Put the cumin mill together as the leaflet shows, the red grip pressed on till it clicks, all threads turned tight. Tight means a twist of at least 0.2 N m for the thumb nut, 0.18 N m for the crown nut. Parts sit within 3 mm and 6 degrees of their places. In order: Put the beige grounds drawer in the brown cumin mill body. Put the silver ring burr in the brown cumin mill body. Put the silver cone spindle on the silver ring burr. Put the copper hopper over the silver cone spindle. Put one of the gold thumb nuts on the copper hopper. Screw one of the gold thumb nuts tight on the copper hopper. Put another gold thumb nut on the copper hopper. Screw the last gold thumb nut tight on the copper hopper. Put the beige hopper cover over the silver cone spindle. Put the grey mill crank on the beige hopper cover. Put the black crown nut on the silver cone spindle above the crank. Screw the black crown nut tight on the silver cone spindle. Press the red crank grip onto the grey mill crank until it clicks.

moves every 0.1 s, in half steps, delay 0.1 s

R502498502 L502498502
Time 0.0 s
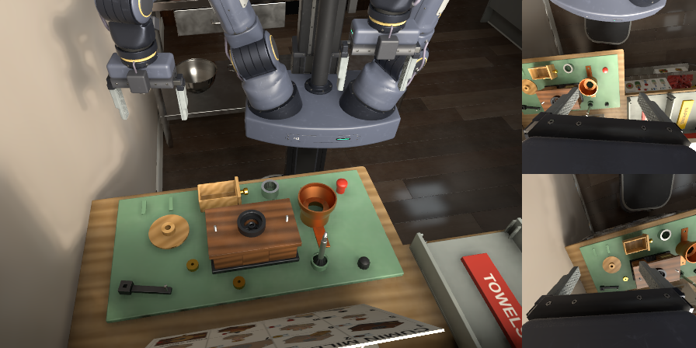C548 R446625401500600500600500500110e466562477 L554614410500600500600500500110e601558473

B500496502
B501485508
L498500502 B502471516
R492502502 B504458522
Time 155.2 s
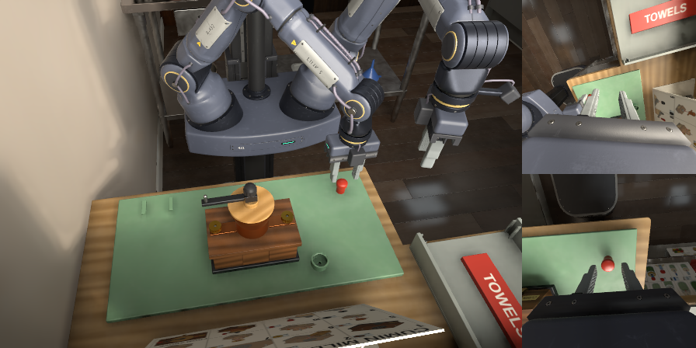C548 R551677407500600500598500519045e496576445 L580634382500600500483500401036e575566460

L492498500
R496498501
hold
hold
hold
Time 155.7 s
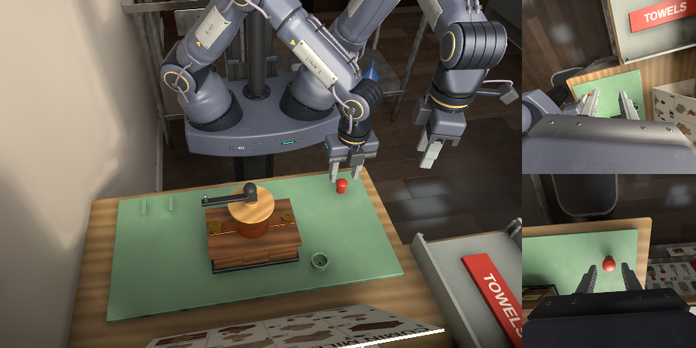C548 R550677407500600500598500519045e496576445 L579634382500600500483500401036e575567460

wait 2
R498512500
R498524498
R498528498 L498498502
R498522500
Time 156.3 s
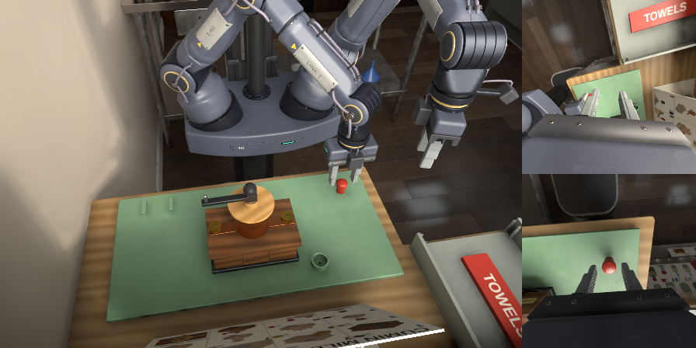C548 R550680406500600500598500519045e497577444 L579634382500600500483500401036e575567460

R498512502
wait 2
R496498501500500500460
R496498501500500500460
R498498500500500498460
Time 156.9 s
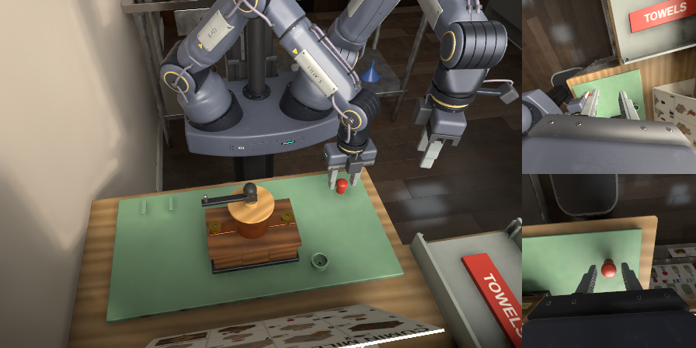C548 R550683407500600500598500519045e498578443 L579634382500600500483500401036e575566460

hold
R498498502500500500462
hold
hold
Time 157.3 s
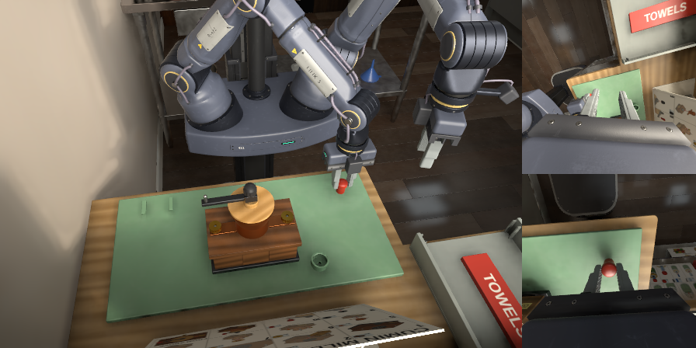C548 R550683406500600500598500519026e498578443 L579634382500600500483500401036e575566460

hold
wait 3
R494478499500502500500
R489454496500506500500
R475434489500514500500
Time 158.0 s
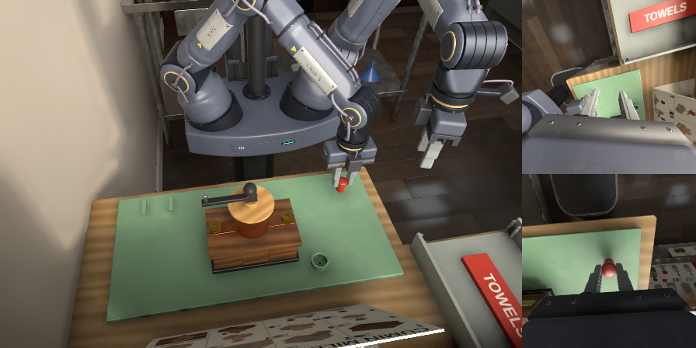C548 R550680406500600500598500518025e497577443 L579634382500600500483500401036e575567460

R461422480500522500500
R449420474500528500500
R440424470500534500500
R435428467500538500500
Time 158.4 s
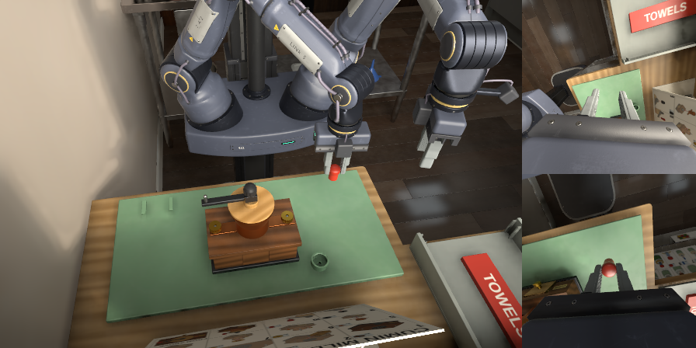C548 R541663401500600500600500500025e488571446 L579634382500600500483500401036e575566460

R435436467500538500500
R433438464498538502500
R431442464498538502500
R431444464500540500500
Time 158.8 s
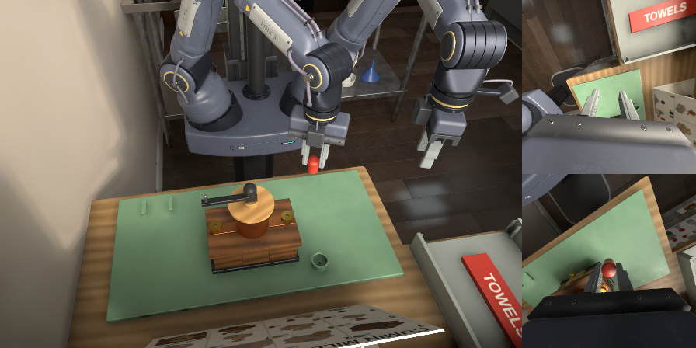C548 R527649393500600500596500471025e477565448 L579634382500600500483500401036e575567460

R428446462500542500500
R426448461500542500500
R426450463500542500500e478494501
R426454461500544500500
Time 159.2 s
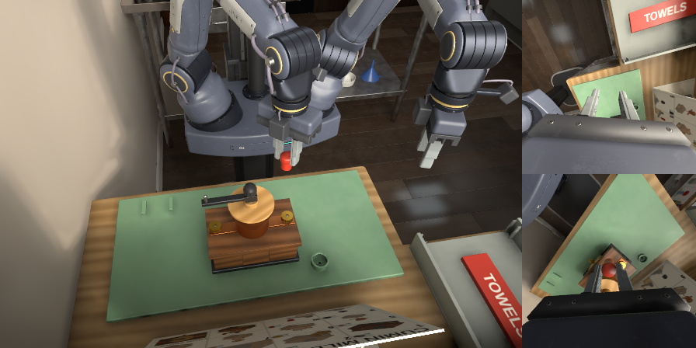C548 R511638384500600500581500442025e469562448 L579634382500600500483500401036e575567460

R428456460500542500500
R426458461500544502500
R422460460498546502500
R422466460498544500500
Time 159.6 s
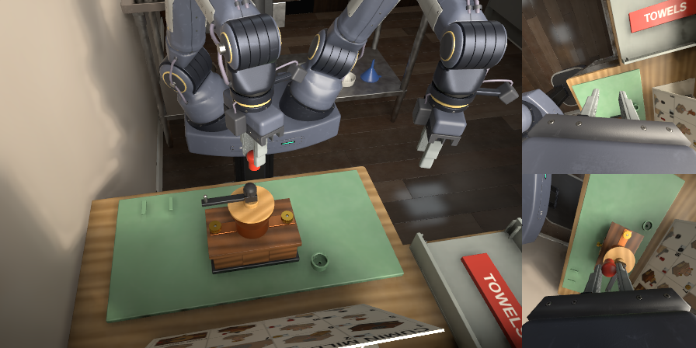C548 R495628375500600500558500418025e465562447 L579634382500600500483500401036e575567460

R421472458500546500500
R426484461500544500500
R435496465500538500500
R454510477498526500500
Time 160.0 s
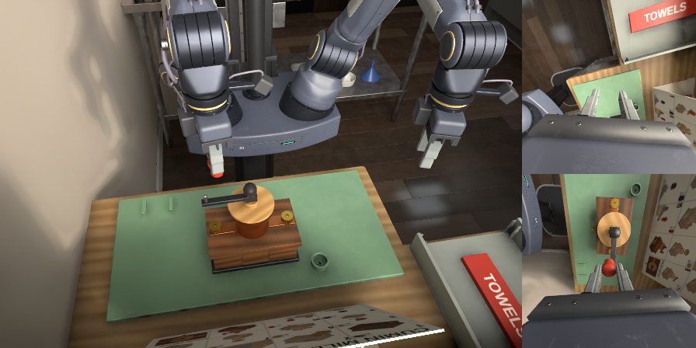C548 R479623365500600500527500404025e462563443 L579634382500600500483500401036e575567460

R475520489498514500500
R491514498
hold
hold
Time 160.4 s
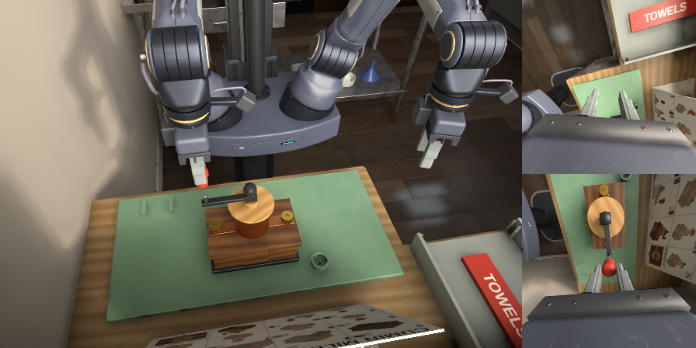C548 R474627363500600500517500402025e461564441 L579634382500600500483500401036e575566460

hold
R498498502
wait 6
R500500502
hold
hold
hold
R500518502
R502536500
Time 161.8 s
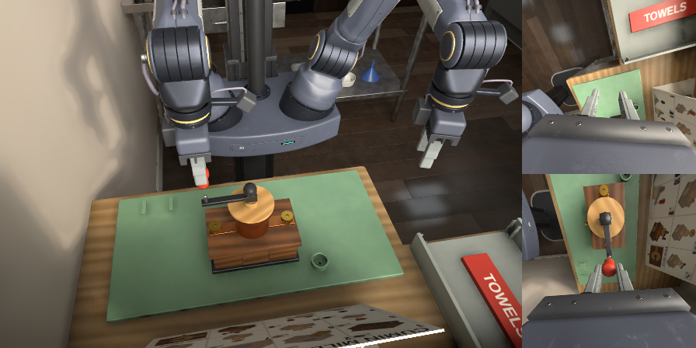C548 R474627363500600499518499402025e461564441 L579634382500600500483500401036e575566460

R500540500
R498534500
R498526502500500500500
R501522504
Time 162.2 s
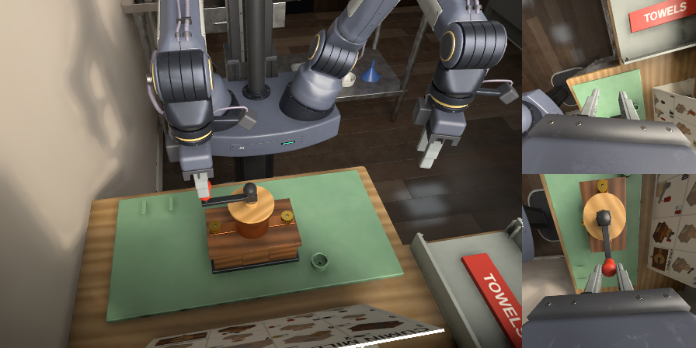C548 R474635362500600500518500402025e462564439 L579634382500600500483500401036e575567460

R501514504
R498504502
hold
hold
R498504502
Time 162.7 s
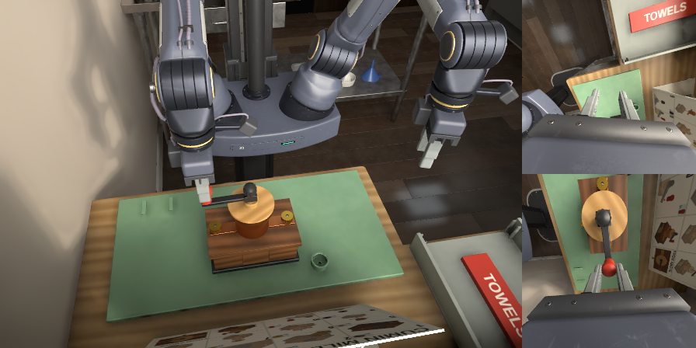C548 R474638362500600500518500402025e463564439 L579634382500600500483500401036e575566460

R498510502
R500512502
R500518502
R500524502
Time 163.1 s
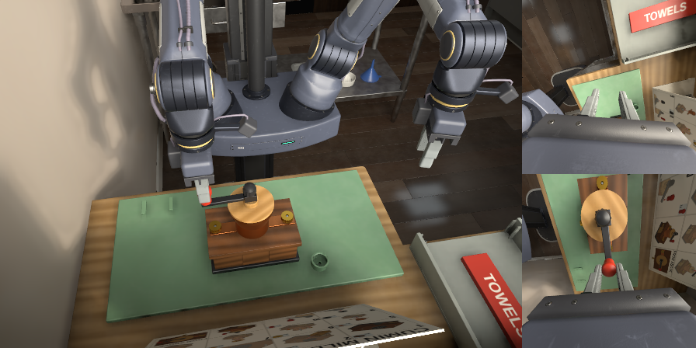C548 R474639362500600499518499402025e463564439 L579633382500600500483500401036e575566460

R500528502
R500530502
R500532502
hold
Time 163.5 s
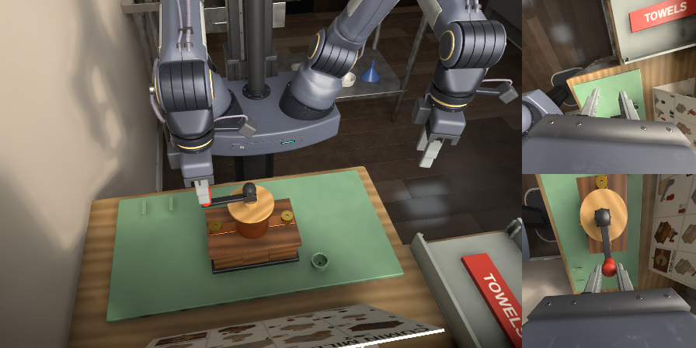C548 R474639362500600499518499402026e463565438 L579634382500600500483500401036e575567460

hold
R501518504
R501506504
R501498504
R501494504
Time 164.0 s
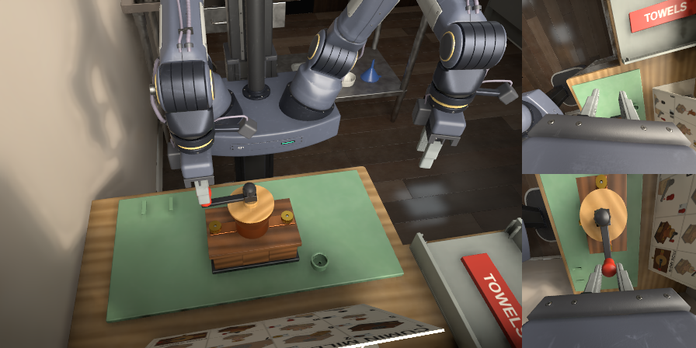C548 R474639362500600499518499402025e463565439 L579634382500600500483500401036e575567460

R501492504
R499490504
hold
hold
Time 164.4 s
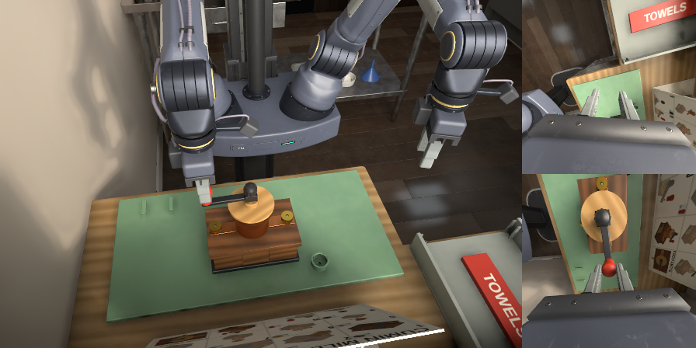C548 R474638362500600500518500402025e463565439 L579634382500600500483500401036e575567460

R498496502
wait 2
R498500502
R498502500
R498502500
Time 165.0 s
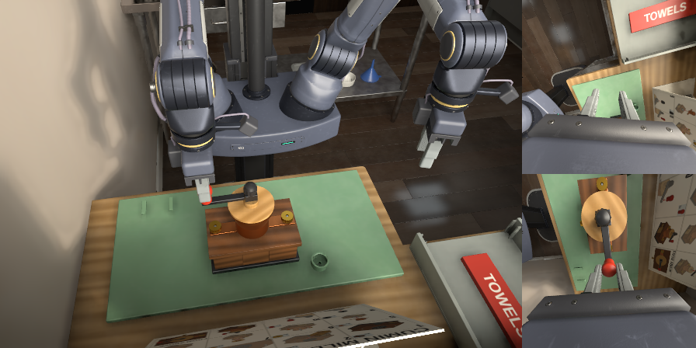C548 R474638362500600500518500402025e463564439 L579633382500600500483500401036e575566460

R498502500500500500517
hold
hold
hold
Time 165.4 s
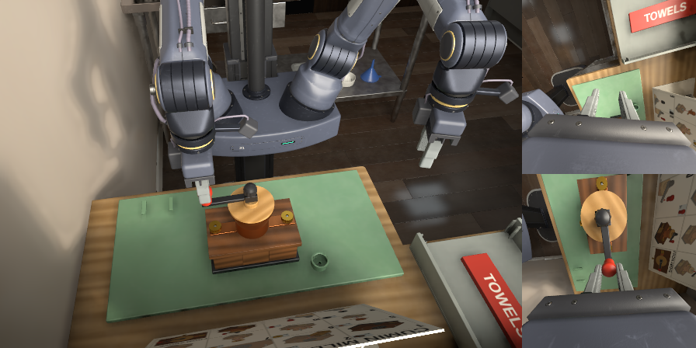C548 R474639362500600500518500402025e463565438 L579634382500600500483500401036e575566460

hold
hold
hold
hold
R494482501
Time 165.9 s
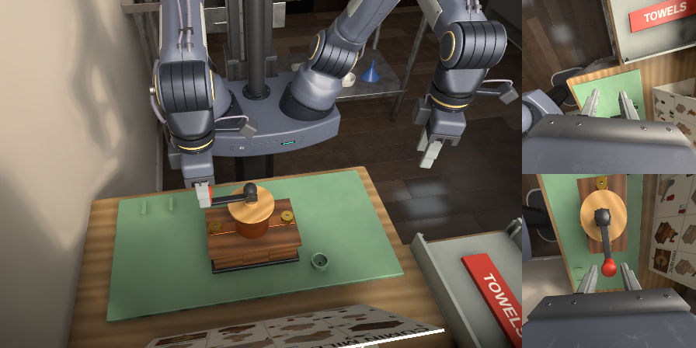C548 R474639362500600500518500402042e463565438 L579634382500600500483500401036e575567460

R482466500
R456460495e487498499
R431464493
R416474490
